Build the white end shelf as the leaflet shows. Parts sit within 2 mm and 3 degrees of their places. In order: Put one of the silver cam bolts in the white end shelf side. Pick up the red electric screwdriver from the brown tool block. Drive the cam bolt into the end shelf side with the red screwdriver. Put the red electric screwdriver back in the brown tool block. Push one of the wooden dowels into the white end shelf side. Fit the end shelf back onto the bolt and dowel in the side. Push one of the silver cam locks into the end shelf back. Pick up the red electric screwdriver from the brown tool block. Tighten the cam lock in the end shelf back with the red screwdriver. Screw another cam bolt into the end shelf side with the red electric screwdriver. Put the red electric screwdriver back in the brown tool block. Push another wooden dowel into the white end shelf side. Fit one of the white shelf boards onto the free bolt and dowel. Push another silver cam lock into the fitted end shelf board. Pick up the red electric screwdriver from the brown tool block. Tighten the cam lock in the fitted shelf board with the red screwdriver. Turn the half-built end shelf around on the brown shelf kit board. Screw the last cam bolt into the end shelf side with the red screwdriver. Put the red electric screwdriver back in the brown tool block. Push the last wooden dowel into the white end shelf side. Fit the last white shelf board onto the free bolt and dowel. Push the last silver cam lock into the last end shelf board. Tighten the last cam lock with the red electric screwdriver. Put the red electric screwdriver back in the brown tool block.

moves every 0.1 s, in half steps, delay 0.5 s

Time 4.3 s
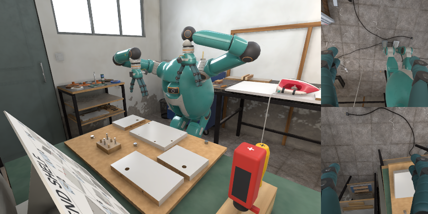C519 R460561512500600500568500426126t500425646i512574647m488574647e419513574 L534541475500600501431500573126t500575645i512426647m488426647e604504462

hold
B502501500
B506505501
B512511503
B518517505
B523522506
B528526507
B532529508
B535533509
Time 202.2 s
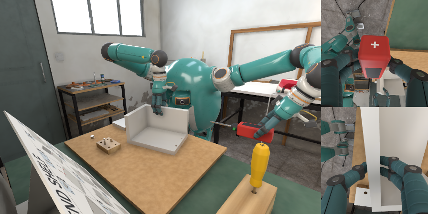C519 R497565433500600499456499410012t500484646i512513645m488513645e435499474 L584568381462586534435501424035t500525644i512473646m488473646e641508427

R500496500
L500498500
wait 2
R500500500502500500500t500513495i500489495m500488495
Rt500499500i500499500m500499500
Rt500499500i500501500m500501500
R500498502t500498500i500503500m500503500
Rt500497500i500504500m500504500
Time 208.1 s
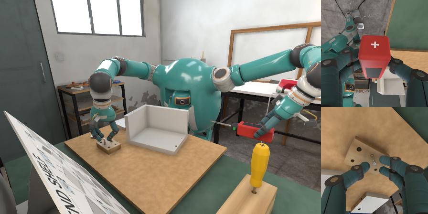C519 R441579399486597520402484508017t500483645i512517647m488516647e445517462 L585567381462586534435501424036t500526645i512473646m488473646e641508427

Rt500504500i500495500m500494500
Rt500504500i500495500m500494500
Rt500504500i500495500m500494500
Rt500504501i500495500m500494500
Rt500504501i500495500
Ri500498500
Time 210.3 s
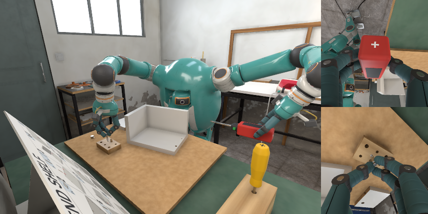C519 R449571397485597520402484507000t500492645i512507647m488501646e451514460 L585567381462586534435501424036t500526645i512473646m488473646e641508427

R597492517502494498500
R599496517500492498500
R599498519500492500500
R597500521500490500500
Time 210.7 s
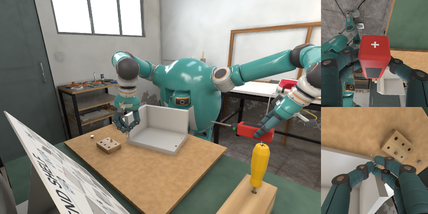C519 R473567399484597519401483502000t500492645i512507647m488501646e458509459 L585567381462586534435501424036t500526645i512473646m488473646e641508427

R595506523500488500500e552494493
R595512523500488498500e552494497
R589522525502486498500
R577530526502486500500
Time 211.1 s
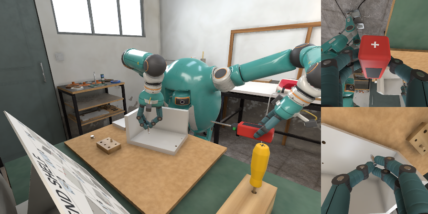C519 R491566402483597519401484498000t500492645i512507647m488501646e467507457 L585567381462586534435501424036t500526645i512473646m488473646e641508427

R553536521500488500500
R529532514500492500500
R510520507500496498500
hold
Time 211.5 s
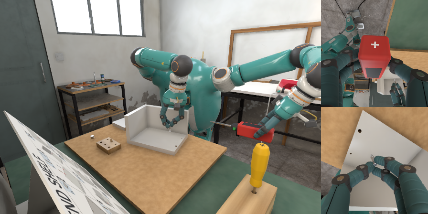C519 R512569407482597518402484488000t500492645i512507647m488501646e478507456 L585567381462586534435501424036t500526645i512473646m488473646e641508427

hold
hold
R502506500496500506500
R502512500491500511500
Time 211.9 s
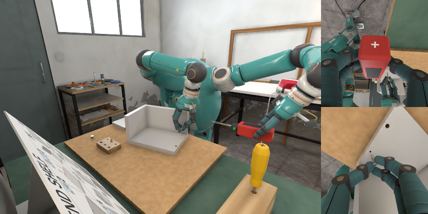C519 R519575410481597517403484482000t500492645i512507647m488501646e481509455 L585567381462586534435501424036t500526645i512473646m488473646e641508427

R502510500
hold
R500504500500500502500
R500508500
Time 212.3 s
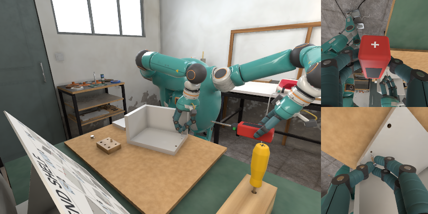C519 R520576410478596515403481482000t500492645i512507647m488501646e482509455 L585567381462586534435501424036t500526645i512473646m488473646e641508427

hold
hold
R500502502
hold
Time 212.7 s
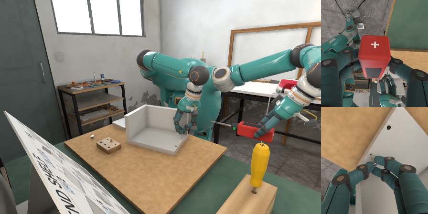C519 R520578410476596513404478482000t500492645i512507647m488501646e482509455 L585567381462586534435501424036t500526645i512473646m488473646e641508427

R500500500500502500500
R500500500500516500500
R500502500500530500500
R500502498500536500500
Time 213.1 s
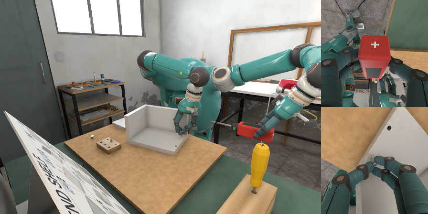C519 R520578410476596513404478482000t500492645i512507647m488501646e483510455 L585567381462586534435501424036t500526645i512473646m488473646e641508427

R502502498500538500500
R502502500500538500500e506502500
R500502500500536500500
R500502498500536500500
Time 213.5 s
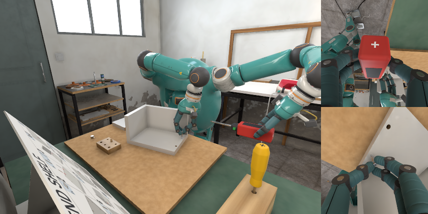C519 R520578410477596515403478493000t500492645i512507647m488501646e483510455 L585567381462586534435501424036t500526645i512473646m488473646e641508427

R500502498500538500500
R500502498500538500500
R500502498500534500500
R500502500500522500500
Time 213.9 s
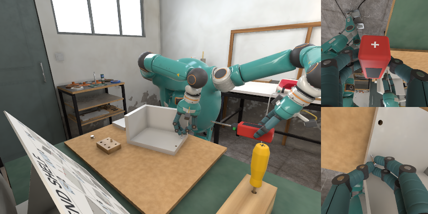C519 R520578410482596521405478520000t500492645i512507647m488501646e484511455 L585567382462586534435501424036t500526645i512473646m488473646e641508427

hold
hold
Rt500503499i500496499m500499500
Rt500501500i500499500
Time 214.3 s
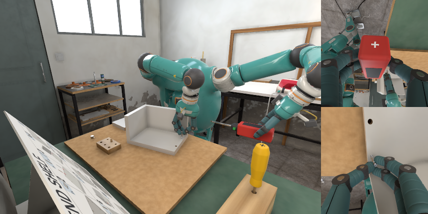C519 R520578409489596525414478547000t500492645i512507647m488501646e483513454 L585567382462586534435501424036t500526645i512473646m488473646e641508427

Rt500499500i500501500m500501500
Rt500498500i500502500m500502500
Rt500497500i500503500m500504500
Rt500496500i500504500m500505500
Rt500492500i500507500m500511501
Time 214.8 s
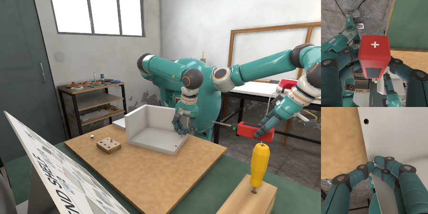C519 R520578409490596525415478549000t500492646i512508647m488502646e483513454 L585567381462586534435501424036t500526645i512473646m488473646e641508427

Rt500494500m500510501
Ri500503500
Rm500504500
hold
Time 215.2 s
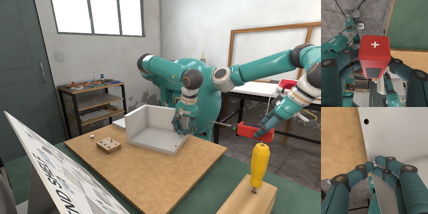C519 R520579409490596525415478548002t500489646i512511647m488505646e483513454 L585567381462586534435501424036t500526645i512473646m488473646e641508427

hold
R500484500i500501500m500501500 L508488496492508504500
R498466498m500501500 L515476489484516507500
R493454484500494500500 L515464489477526511500
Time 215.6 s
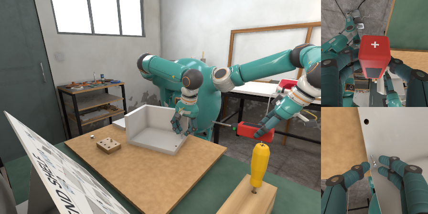C519 R520579409490596525415478548015t500483646i512516647m488515647e483513454 L585567381462586534435501424036t500526645i512473646m488473646e641508427

R484450465500486498500 L508458494469532516500
R459450454500478496500 L496452498465536518500
R435454453502474496500 L486452503465536518500e511490527
R416462462502472496500 L476452507465536518500
R405472475502472496500 L473454511467538518500
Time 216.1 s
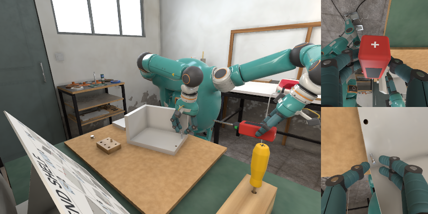C519 R520574409490596525415478548016t500483646i512516647m488516647e484511455 L587564380462587530429493430036t500526645i512473646m488473646e642507429

R397480485502474496500 L469454514467538518500
R398490493502478498500e426478506 L465456516465536518500
R396496500500480498500e418474510 L461456518465536518500e511500521
R396500504500484498500e417480516 L459458520465536518500
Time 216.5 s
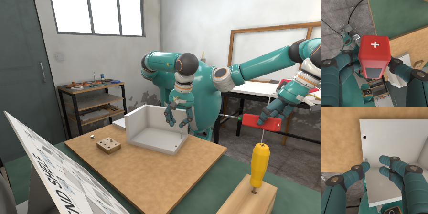C519 R510564400488596524408481533016t500483646i512517647m488516647e488514455 L585555380457588519416468456036t500526645i512473646m488473646e644504436

R396514510502486498500e419490516 L457464522467538516500
R398504511500488498500e419488522 L457456520465538518500
R399520515500490498500e419500522 L453462521465538518500
R403532517500490498500e423506524 L451468523467536518500
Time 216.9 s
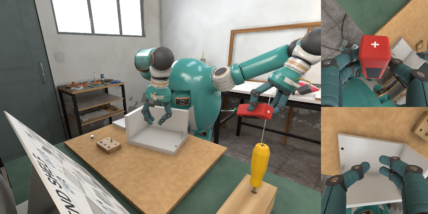C519 R488560397487596523403483516016t500483646i512517647m488516647e473509456 L578545382449586509414450491036t500526645i512473646m488473646e647501441

R413538521500492498500e433502524 L449466523467536518500
R427548522500494498500 L449468525467536518500
R451550519500496500500 L449470525465536518500
R475544513 L447474525465538518500
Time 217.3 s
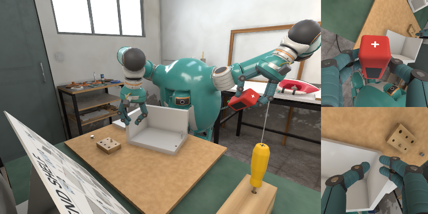C519 R463563400486597522401485505016t500483646i512517647m488516647e455508460 L567536387440580502425442533036t500526645i512473646m488473646e648504442

R492524506 L445476527465538518500
L445480527467536518500
L443484527467536518500
L441488529465538518500
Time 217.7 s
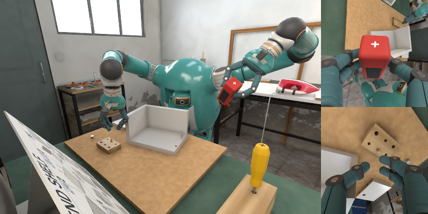C519 R447573404486597521401486500016t500483646i512517647m488516647e443510465 L555529392430571500446447566036t500526645i512473646m488473646e649506441

L439496529465538518500
L439504529465536516500
L441514529467534516500
L443522529469534516500
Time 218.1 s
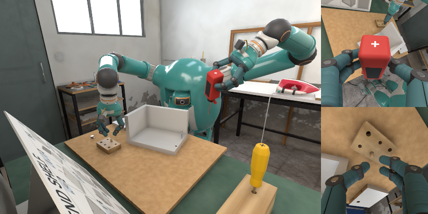C519 R446576405486597521401485500016t500483646i512517647m488516647e441511465 L543525398422562504474462589036t500526645i512473646m488473646e647507437

L453528525475528513500
L467528518482518509500
L484516509492508504500
L496504504
